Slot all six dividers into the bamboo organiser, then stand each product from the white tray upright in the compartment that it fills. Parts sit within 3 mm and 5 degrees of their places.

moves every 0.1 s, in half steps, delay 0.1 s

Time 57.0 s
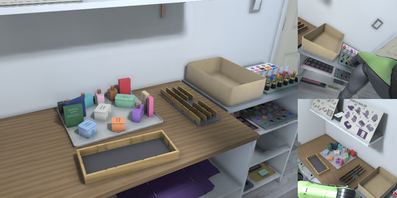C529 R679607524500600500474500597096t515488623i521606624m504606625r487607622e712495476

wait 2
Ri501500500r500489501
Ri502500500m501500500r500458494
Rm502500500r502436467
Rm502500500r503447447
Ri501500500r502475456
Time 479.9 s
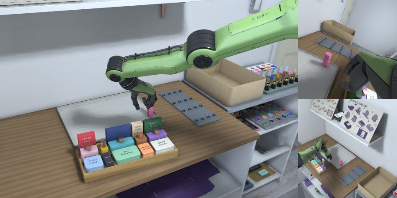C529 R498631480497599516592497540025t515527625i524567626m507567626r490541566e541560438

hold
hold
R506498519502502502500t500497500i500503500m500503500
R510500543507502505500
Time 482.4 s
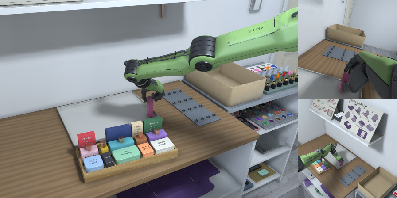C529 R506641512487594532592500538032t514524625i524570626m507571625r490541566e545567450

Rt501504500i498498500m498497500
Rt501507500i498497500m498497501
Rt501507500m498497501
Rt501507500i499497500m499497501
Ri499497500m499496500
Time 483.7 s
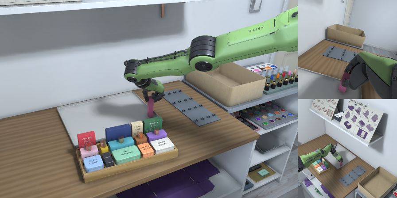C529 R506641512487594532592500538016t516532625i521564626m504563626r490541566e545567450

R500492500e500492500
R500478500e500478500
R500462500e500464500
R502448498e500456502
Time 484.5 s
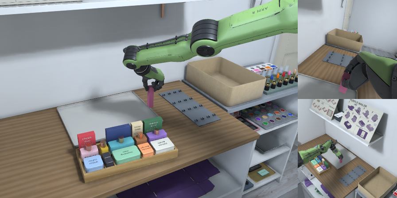C529 R505626512487594532593500538016t515532625i521563627m505562626r490541566e545555451

R502452498e500454500
R502452498e500454500
R502458498e500456498
R502470498e500460498
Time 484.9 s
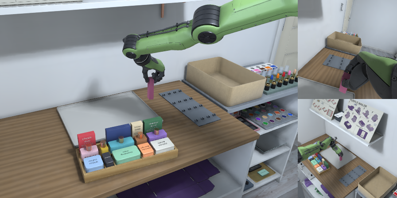C529 R505616512487594532593500538016t515532625i521563627m505562626r490541566e545545451

R502486500
hold
hold
hold
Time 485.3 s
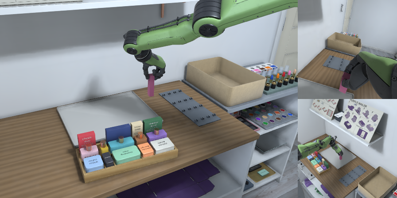C529 R506614512487594532592500538016t515532625i521563627m505562626r490541566e545540450

hold
R484500493498490500500
R467502486498478502500
R444504476496464503500
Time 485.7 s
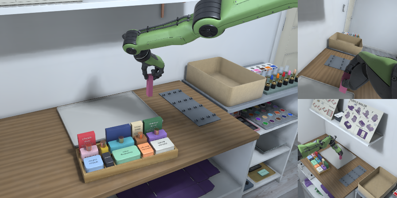C529 R503614511485594530590501543016t515532625i521563627m505562626r490541566e546541450

R428506465495452505500
R419506453495446505500
R420504444497442505500
R423502438496440503500
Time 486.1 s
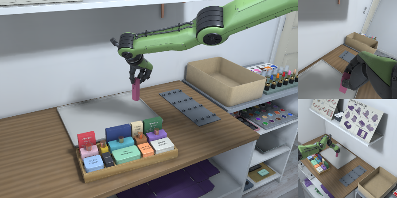C529 R488615503474594520570505571016t515532625i521563627m505562626r490541566e548546449

R427500431498440502500
R434498423499440504500
R439498416501440504500
R446496411501440504500
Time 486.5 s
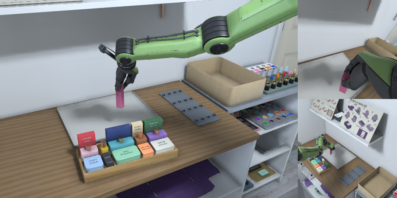C529 R473615487466594506533506594016t515532625i521563627m505562626r490541566e552552448

R451494406503440504500
R460490402505442503500
R468488398505442505500
R476488399505446505500
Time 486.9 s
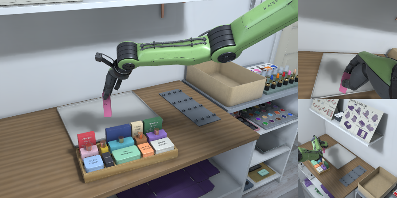C529 R464613466465593493490504599016t515532625i521563627m505562626r490541566e558558446

R482486408505450505500
R490488427505462505500
R494492450503474504500
R497496474
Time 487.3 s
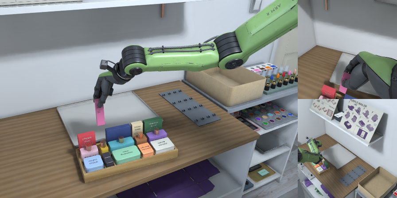C529 R462611449465593486459498591016t515532625i521563627m505562626r490541566e562563445

R498500490500496502500
hold
R500500498500500500500
R502500500
R502508500e500508500
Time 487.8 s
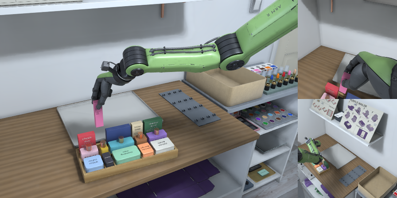C529 R461610447465592485455498589016t515532625i521563627m505562626r490541566e563564445

R500524500e500524500
R500540500e500540498
R498552498e500546498
R500556498e499548496
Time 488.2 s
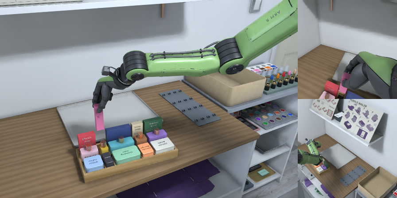C529 R461615447465592485456498590016t515532625i521563627m505562626r490541566e563568445

R500552498e500546498
R500548500e500546500
R500544500e500544500
R500536500e500544502
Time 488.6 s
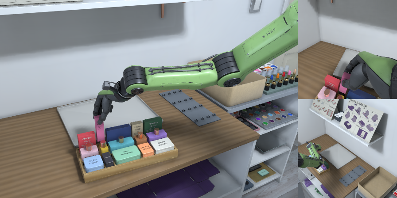C529 R461627447465592484455498589016t515532625i521563627m505562626r490541566e563579444

R500520500e501532504
hold
hold
hold
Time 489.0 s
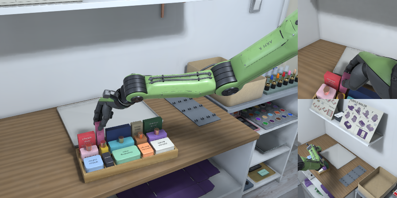C529 R461632447465592485456498590016t515532625i521563627m505562626r490541566e563585445

hold
hold
hold
R502500500
hold
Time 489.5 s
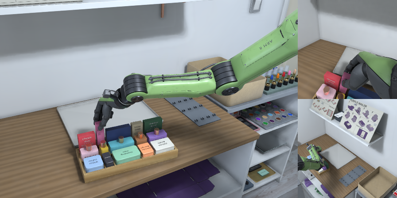C529 R461632447465592485456498590016t515532625i521563627m505562626r490541566e563585445

hold
hold
R500504500
R500510500e500510500
R500516498e500518500
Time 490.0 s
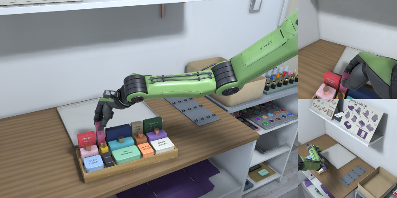C529 R461632447465592485456498590016t515532625i521563627m505562626r490541566e563585445

R500512500
R500504500
hold
hold
R502502500
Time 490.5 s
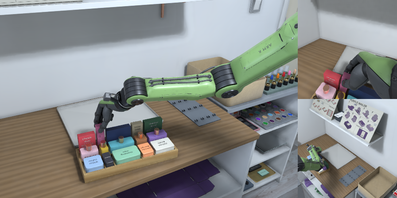C529 R461634447465592485456498590016t515532625i521563627m505562626r490541566e563587445

R500512500e500514500
R500526498e500528500
R500534498e500536500
R500528498e500530500
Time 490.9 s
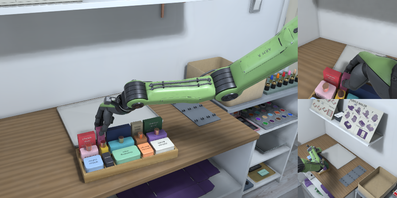C529 R462638447465592485456498590016t515532625i521563627m505562626r490541566e564590445

hold
R500502500
hold
hold
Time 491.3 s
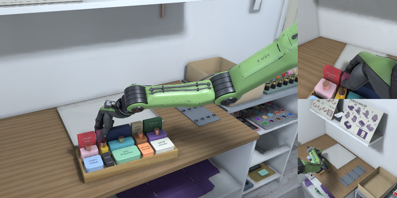C529 R461640447464592485456498590016t515532625i521563627m505562626r490541566e563594445

hold
Rt498494500i500503500m500503500
hold
Rt499494500
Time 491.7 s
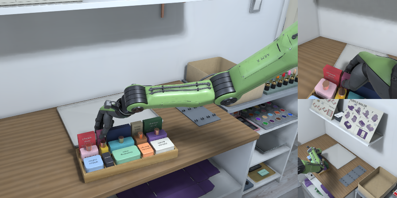C529 R461640447465592485456498590019t515529625i521564627m505563626r490541566e563594445

Rt499494500i500503500m500503500
Rt499499500i500503500m500503500
Rt500500499i500502500m500503500
Rt500502499i500500499
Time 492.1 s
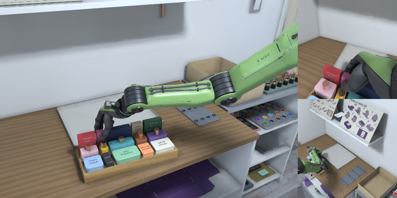C529 R461641447465592485456498590028t513524625i522568627m505567626r490541566e563594445

hold
hold
Ri500501500
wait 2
R500494500
R500482500m500501499e500482500
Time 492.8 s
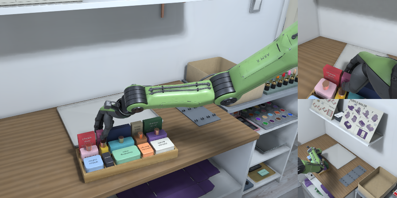C529 R461641447465592485456498590027t514526624i522568626m504568626r490541566e563594445

R500466500e500464500
R500452500e500454502
R502452500e500456502
R502458500e502458500
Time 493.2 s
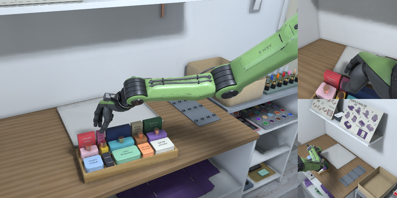C529 R461633447464592485456498590027t514526624i522568626m504569625r490541566e563588445

R500474500e502468500
R500490500
hold
hold
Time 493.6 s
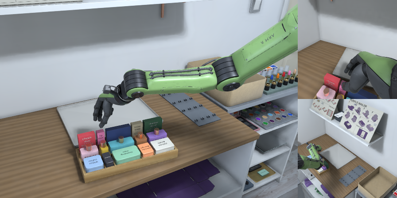C529 R462628447465592485456498590027t514526624i522568626m504569625r490541566e563581445

hold
R505494483500494502500t501496501i502503500m502502501
R509488464503486504500t501488501i502511500m502511501
R519480439503476506500t501480500i502519499m501519500
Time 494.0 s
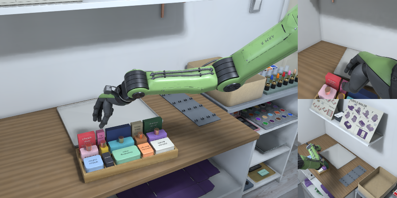C529 R462627444464592484453497588030t514525624i522570626m505570625r490541566e564582445

R527472421504470507500t501475500i501525500m500525500
R538468411502466510500t501476500i500523500m500525500
R543466410502466510500t500483499
R547468415502468510500t500490498i500507499m500509499
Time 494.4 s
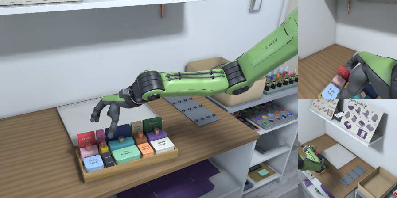C529 R469621428463590478435492576087t515496625i524599626m506599626r490541566e571585447

R546470424502472508500t500496499i500503499
R537478442501478506500
R525486460499486504500
R512494479i500501500
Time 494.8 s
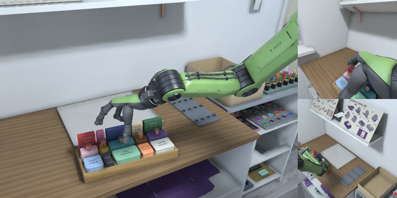C529 R477615415463589473423487563096t515490624i524603625m506604625r490541566e579588449

R505498493500498500500
hold
hold
hold
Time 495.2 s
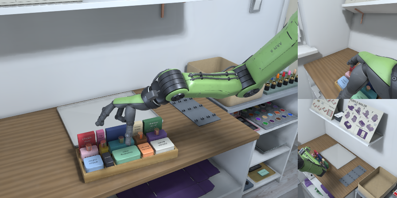C529 R478614413463588472422487561096t515490624i524604625m506604625r490541566e580588449

hold
hold
hold
hold
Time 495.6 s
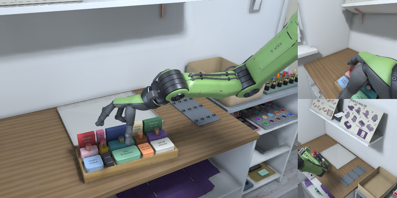C529 R478615413463588472422487561096t515490624i524604625m506604625r490541566e580588449

hold
hold
hold
hold
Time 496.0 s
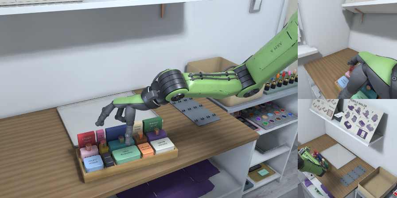C529 R478615413463588472422487561096t515490624i524604625m506604625r490541566e580588449

done
